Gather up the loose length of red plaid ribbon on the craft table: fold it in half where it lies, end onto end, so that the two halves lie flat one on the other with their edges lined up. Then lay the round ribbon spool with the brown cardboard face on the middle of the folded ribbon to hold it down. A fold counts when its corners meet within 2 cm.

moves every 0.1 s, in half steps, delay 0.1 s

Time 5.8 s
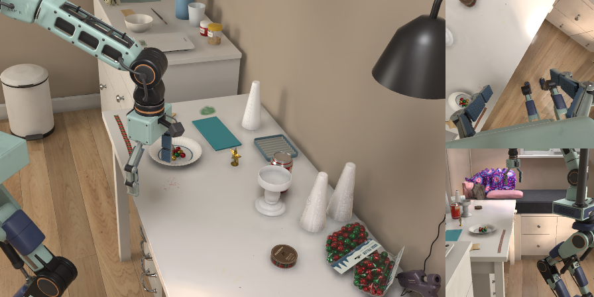C533 R472689498500600501458501409138e390589511

hold
R497504510502502502500
R493512527505506505500
R488520549511510509500
R484528567514514514500
R482534580518518516500
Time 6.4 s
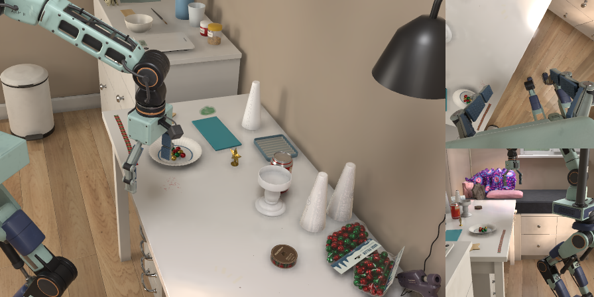C533 R470692503496600505454503411138e392590512

R479538590520518519500
R479538592520518519500
R479538594520520519500
R479538592520520519500
R479538592522520519500
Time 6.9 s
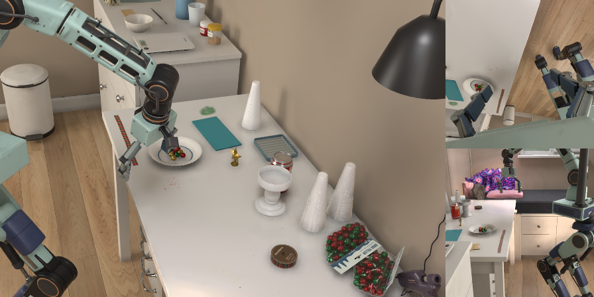C533 R464702530481595526437509423138e399595513

R479538594522520519500
R479538592520520519500
R479538594520520519500
R479538594522520519500
R479536590522520519500
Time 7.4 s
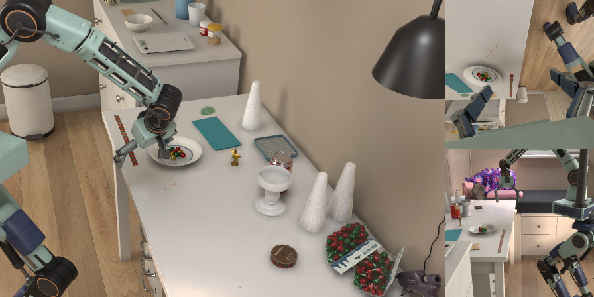C533 R458713556472583548422509439138e408601514

R479536590520520517492
R480544586520520517500
R483552576520520519460
R486558563520520519460
R488558547518518514460
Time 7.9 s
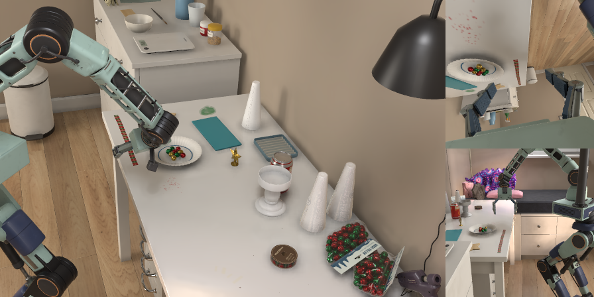C533 R453725579469567568411503455115e418612514

R492550529515514510460
R496538516509510507460
R499524508505506505500
hold
hold
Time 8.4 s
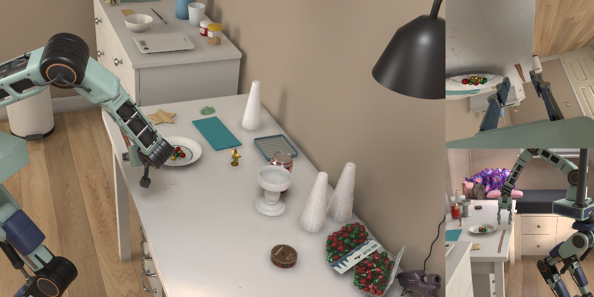C533 R452736585471557577406499465054e426624510

hold
R500502500500500500487
R497510508
R492520515500500500484
R490526517
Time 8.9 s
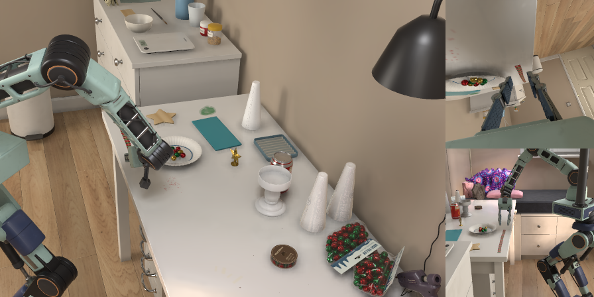C533 R451737586471557577406500465039e426625510

R492526513
R497522508
R500518502498498498490
R500512498
R500506500500500500474
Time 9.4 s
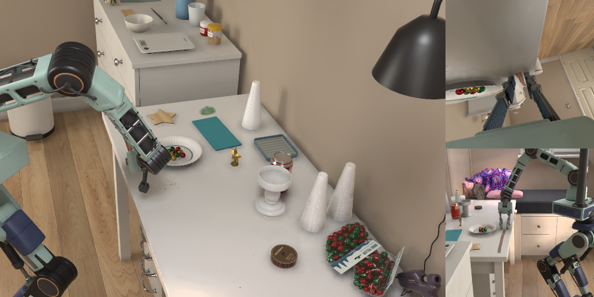C533 R450743589471557576407500464026e429630511

hold
R500504500
hold
hold
hold
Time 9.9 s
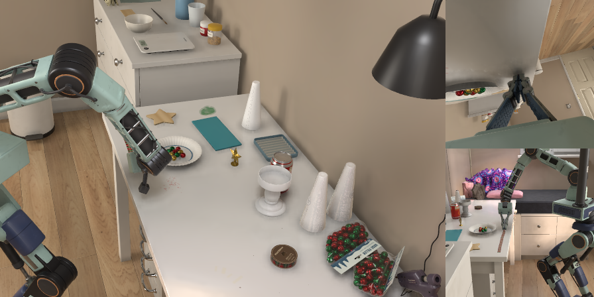C533 R450743589471557577407500464001e429630511

R498498500
R497486506
R494470515496500500500
R488458531489500495500
R484450548481502492500
R478444562473502491500
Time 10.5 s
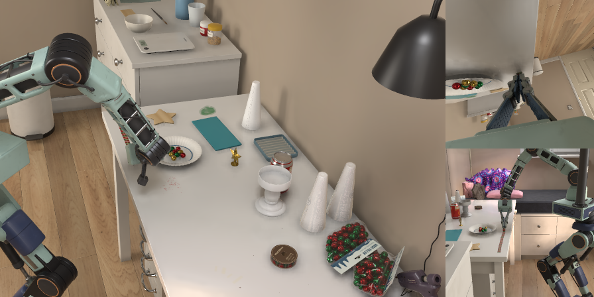C533 R449738592472561574407500464001e426624514

R475444572469502488500
R475450576469502488500
R473460573469500488500
R475474574469500488500
R475482576469500488500
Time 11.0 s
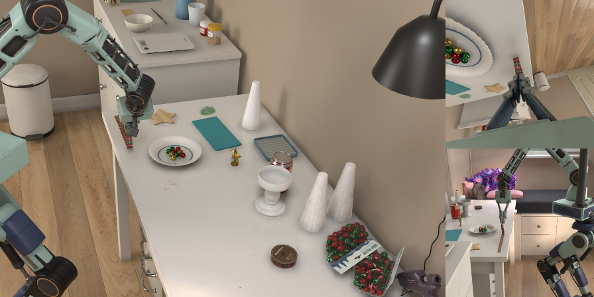C533 R443725609479579557406500466001e409603537

R473490573469500488500
R473496573467500488500
R473508575467502486500
R473516573469502486500
R474520565473500489500
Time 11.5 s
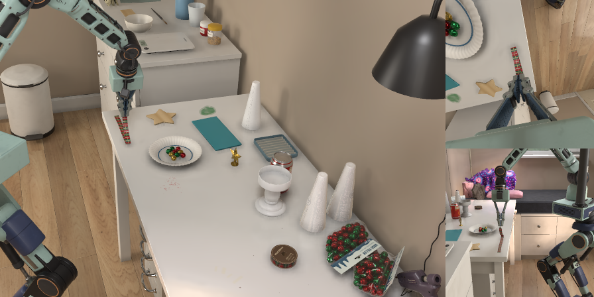C533 R435723631490596528406500466001e393602563

R479522556477500491500
R485518541483500492500
R489510525489500495500
R494504513
hold
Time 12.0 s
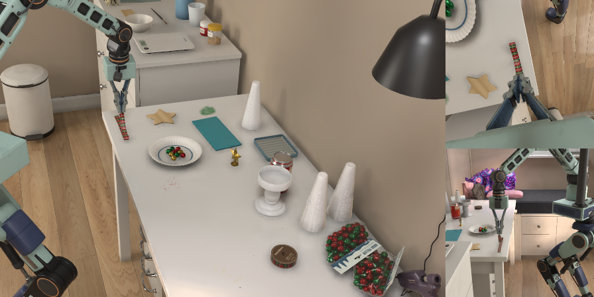C533 R430727644497600508406500466001e385610581

hold
hold
R495508511496500498500
R489518525490500497500
R482528536487500494500
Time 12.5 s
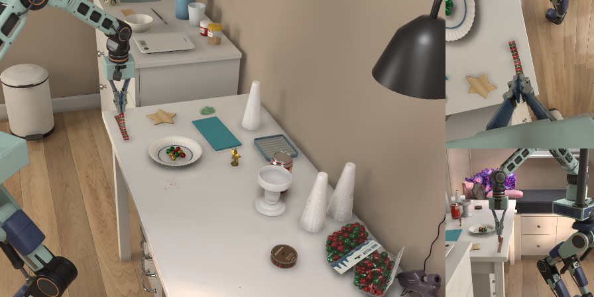C533 R429728646498600507406500466001e385612583

R481528542487500494500
R483524540487500494500
R486522533489500495500
R488520529491500495500
R488518529491500495500
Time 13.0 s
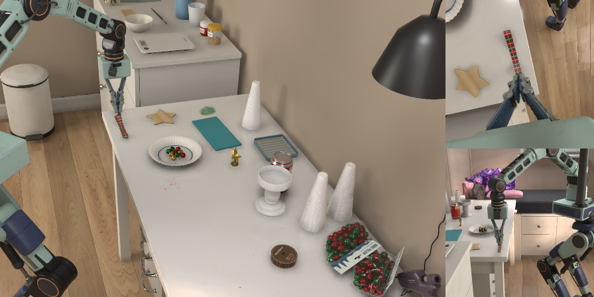C533 R425735656502600494406500466001e381624595

R491516527492498497500
R491514521494498497524
R497508510496500498500
hold
hold
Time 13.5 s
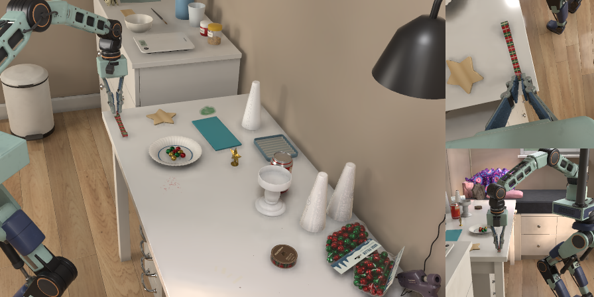C533 R422739662505599487406500465010e379635601

hold
hold
R502480498500498500503
R505458495498496500509
R510434487496492498500
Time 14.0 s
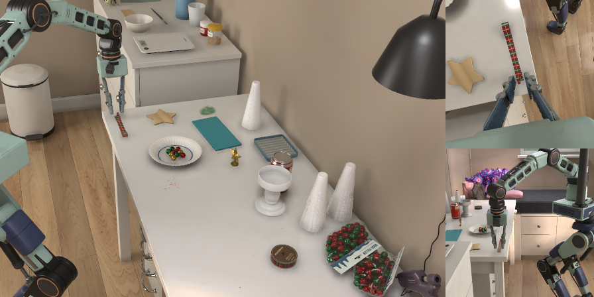C533 R423738661505599487406500465025e378634601

R521424476497490496500
R538434454495488495500
R554456434495488495500
R564478421495488495500
R566492417495488495500
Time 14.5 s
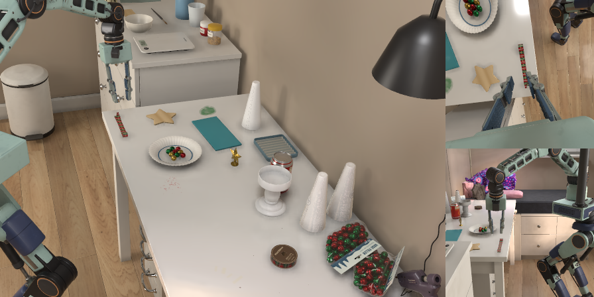C533 R431721652510598484410502456035e378622594

R566500417495488495500
R566500417495488495500
R567498415495490495500
R566500417495490495500
R568500418495488495500
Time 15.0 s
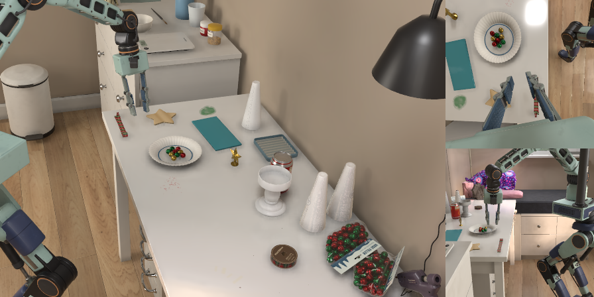C533 R449720628516597482416504446035e383613585

R566498417495488495500
R566498417495490495500
R566500417495490495500
R567500415495488495500
R566498417497488496500
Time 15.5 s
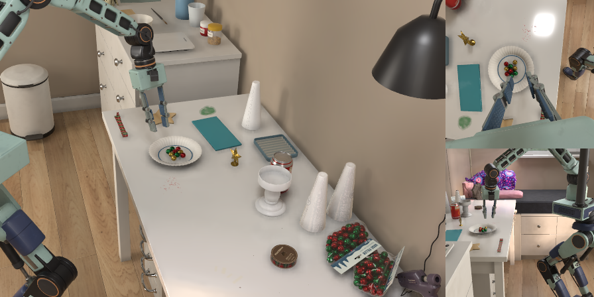C533 R467720606523595479422505437035e390609576

R567498415497490496500
R566500417495490495500
R566500419495488495500
R566500419495488495500
R567500415497490496500
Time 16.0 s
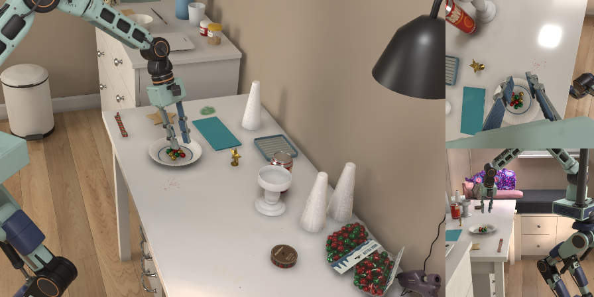C533 R485720583529593478430505429035e398608568

R566500417497490496500
R566498417495488495500
R566498419495488493500
R566498419497490494500
R566500417497490496500
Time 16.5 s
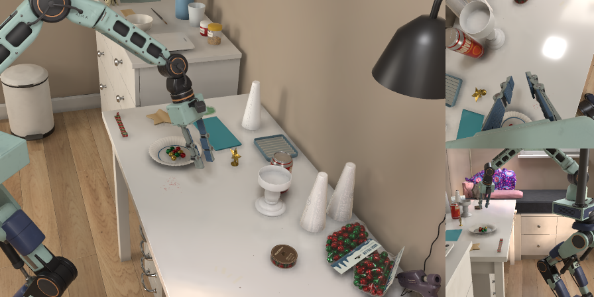C533 R502720562534591478438504422035e407609558

R564502417495488495500
R566500417495488493500
R566498417497488496500
R566498417497488496500
R564500417495490493500
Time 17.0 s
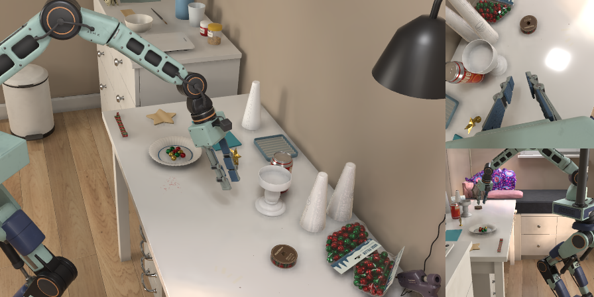C533 R522719537541589479447504415035e417615545

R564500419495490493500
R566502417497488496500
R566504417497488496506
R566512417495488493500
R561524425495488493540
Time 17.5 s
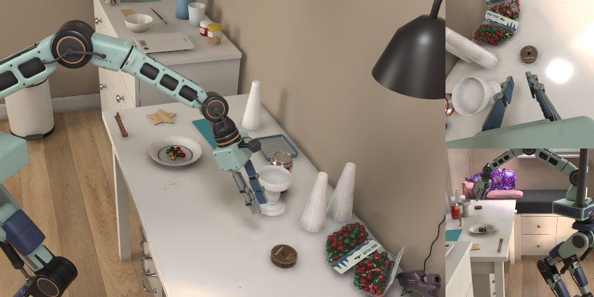C533 R538720516546587479456502410035e427625529

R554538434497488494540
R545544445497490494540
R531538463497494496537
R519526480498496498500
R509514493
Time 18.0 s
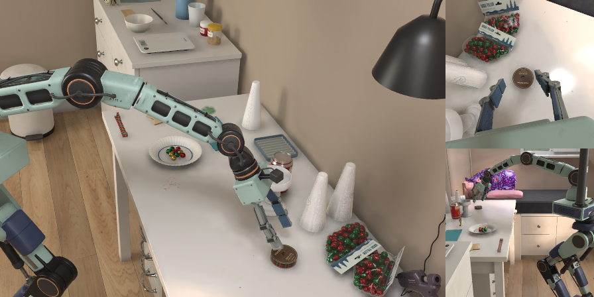C533 R554729497552583481465500406086e435642517

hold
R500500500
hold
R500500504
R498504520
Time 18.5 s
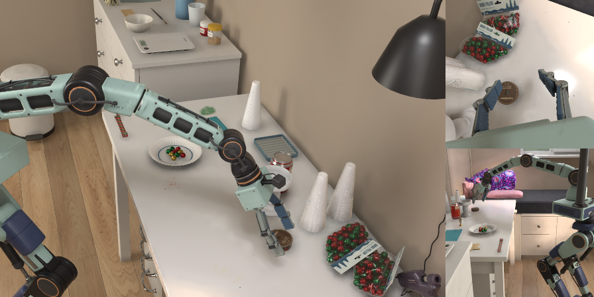C533 R555731496552583481466500406095e435645516

R497508538
R496514554
R495518556
R497528538
R498538516
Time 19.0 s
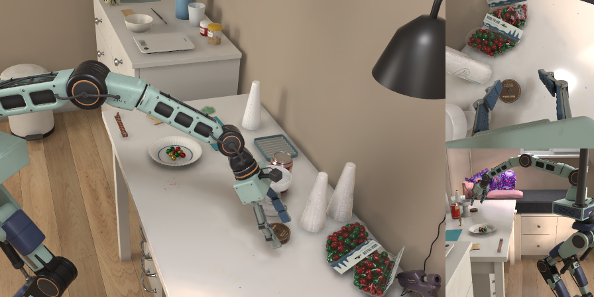C533 R554733506552583481466500406095e435644523

R500540502
R500530500
R500518500
hold
R497516496498500502468
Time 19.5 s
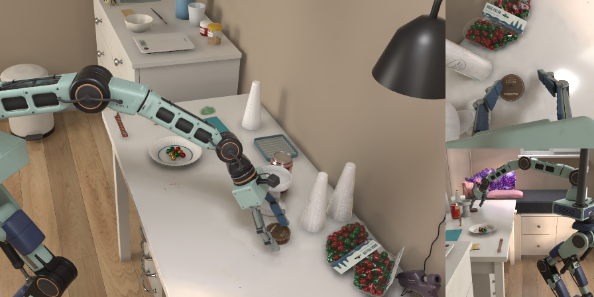C533 R554740509553583482466501406095e436648524

hold
hold
hold
hold
hold
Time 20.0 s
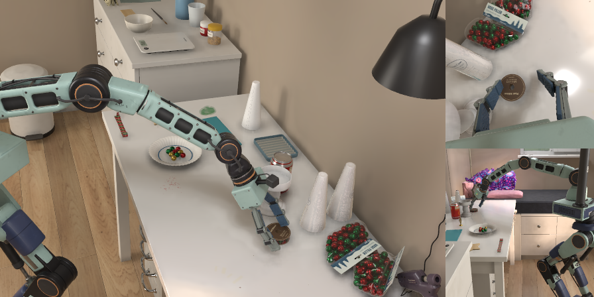C533 R554740509554582483467502406088e436647524

hold
hold
R495520491
R495504491
R493484493
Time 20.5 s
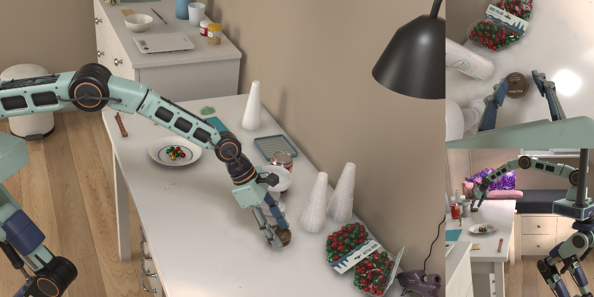C533 R554739509555582483467503406065e436647524

R485458506
R479440522
R477454525
R481476522
R491490511
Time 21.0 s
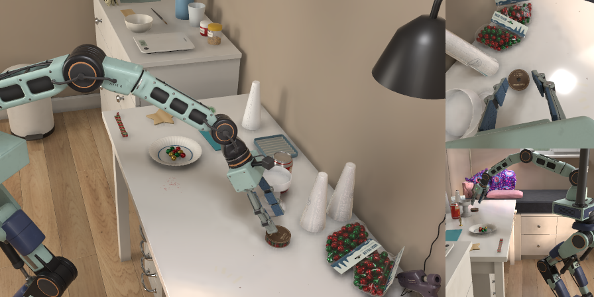C533 R550729513553583481466500406064e433636527

R498496504
hold
hold
R504506498500494502509
R508512499500488502518
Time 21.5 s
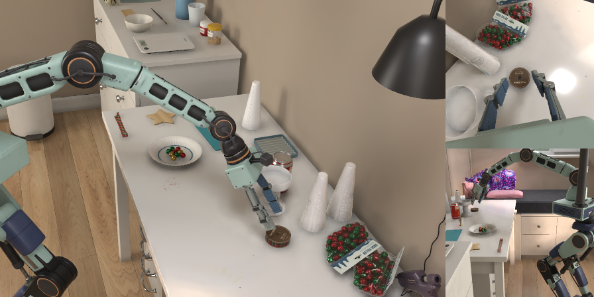C533 R549728514553583481467500406064e432634528

R510516497502482502500
R510518497502480502512
R513520495502480502500
R512520499500478502500
R510518497500478502500
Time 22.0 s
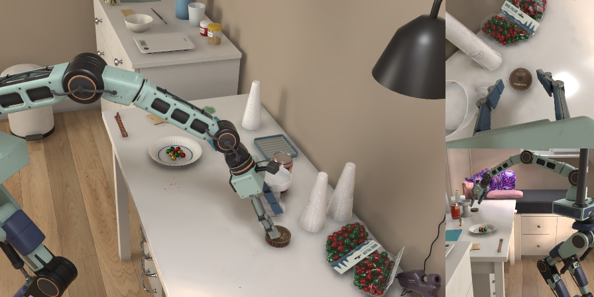C533 R552733513553584491484500401087e434639520

R508522497502482502500
R506528499502490500500
R504536500500496500500
R502536500500498500500
R502530500
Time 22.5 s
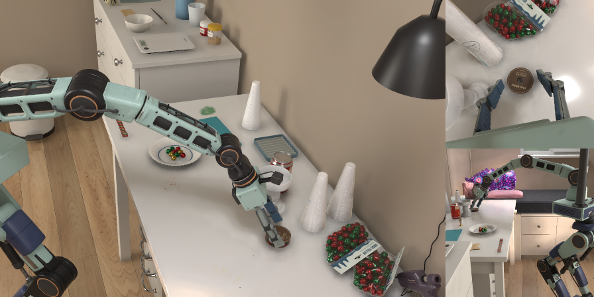C533 R554739513553585497495500400087e436647515

R500516500
hold
hold
R500500500500500500477
hold
hold
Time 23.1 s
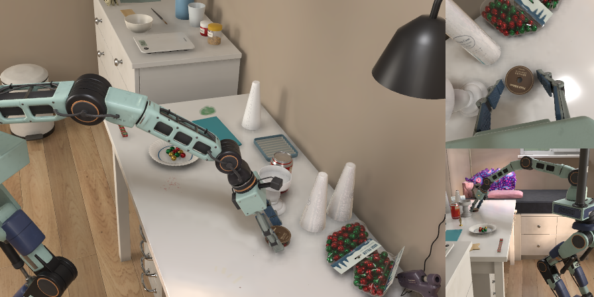C533 R554743513553585498495500400087e436650514

hold
hold
hold
R500500500
R498484500500500500495
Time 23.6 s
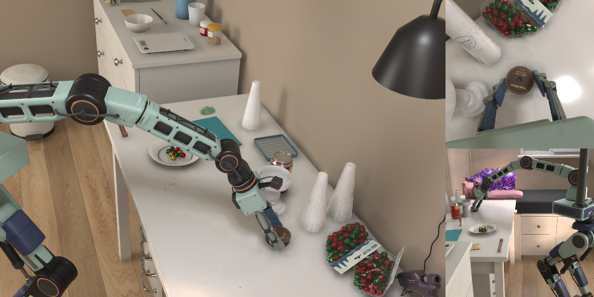C533 R554743513553585498495500400067e436649514

R496462500
R484442500
R469440502
R468452502
R471472503
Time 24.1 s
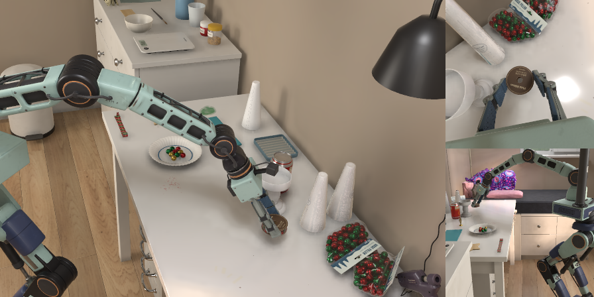C533 R549731513554584498495500400067e433638514

R484490502
hold
hold
hold
hold
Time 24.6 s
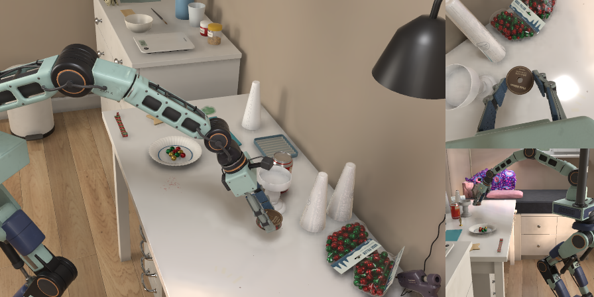C533 R546729513553585498495500400067e430632514

hold
Re499502488
hold
Re498502484
R485496504
R465492508500502500500
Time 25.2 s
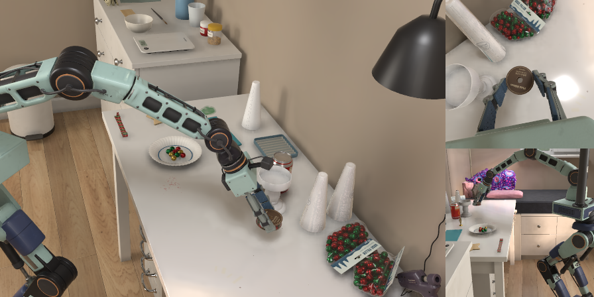C533 R546729514553585498495500400067e430632511

R442484517500504500500
R424482527
R415484540500504502500
R413486552500506502500
R419492567500506502500
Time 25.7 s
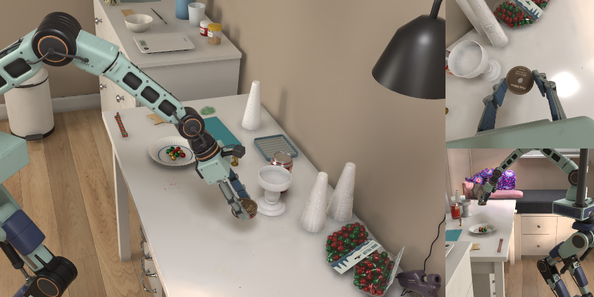C533 R527725521553584496492500400067e421615518

R424496577500504502500
R432498582500504502500
R435500585500506502500
R437500585
R435500585498504500500
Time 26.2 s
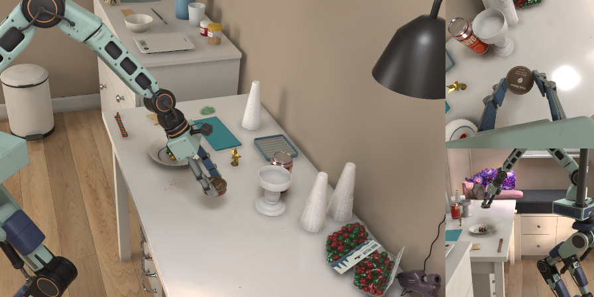C533 R508724543553585494487501401067e409604540

R435500587500506500500
R435498587500506500500
R435498585500504502500
R435500587500504500500e442498562
R435500587498504500500
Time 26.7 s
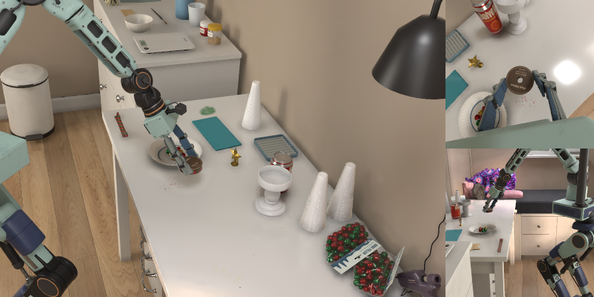C533 R492724564552585492483501401067e395601562

R435500585498504500500
R435500585500504500500
R435500585500504500500
R433500585500506502500
R435500585
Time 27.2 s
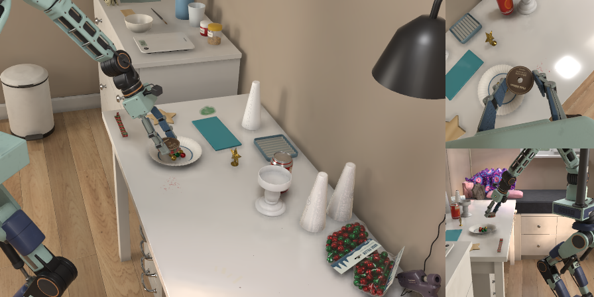C533 R472724589552585488479500402067e378602577

R435502585500504500500
R435500585502504500500
R435500585502504500500
R436500583500504500500e465514524
R433502585500504500500e480512516
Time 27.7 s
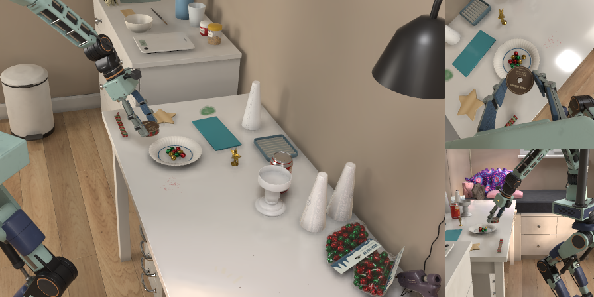C533 R454724613551585487474500403067e364606586

R435502585500504500500e497510510
R435500585500504500500e505512511
R438500583502504500500e504516515
R438510581502506500500e508524521
R438522579e509536529
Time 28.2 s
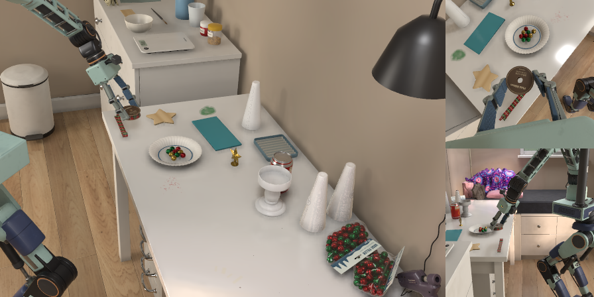C533 R438724634551585484471500404067e361609590

R452544561500504500500e504546535
R472564535e506550533
R486564518502502502500
R493546509
R496530503
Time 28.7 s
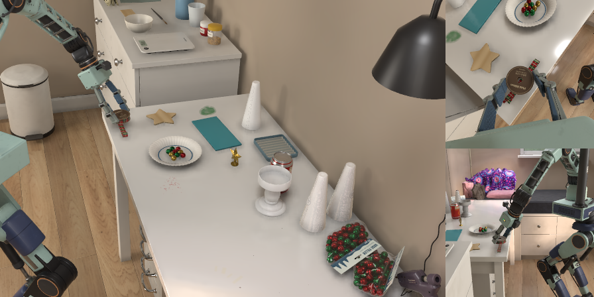C533 R427736647550585482467499406067e363622599

R498522502500500500522
R500514500
hold
hold
hold
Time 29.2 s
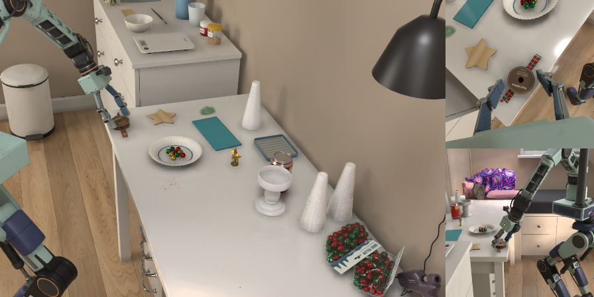C533 R427741648550585482466499406089e363625601

hold
hold
R500486500
R500466500
R498444498
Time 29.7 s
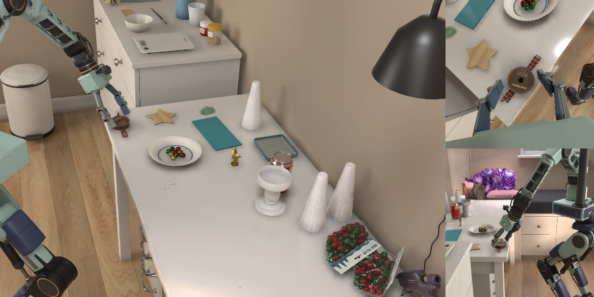C533 R427740648550585482466500406089e363624600

R497428494
R488416482
R480414469e492434451
R476424465e492438449
R478434463e490448452
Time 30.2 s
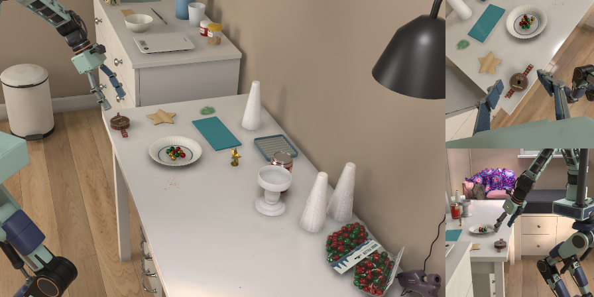C533 R423718643550585483467500406089e361610591

R481452472e494462463
R488470480e499476476
R495486491e501490488
R496494498
hold
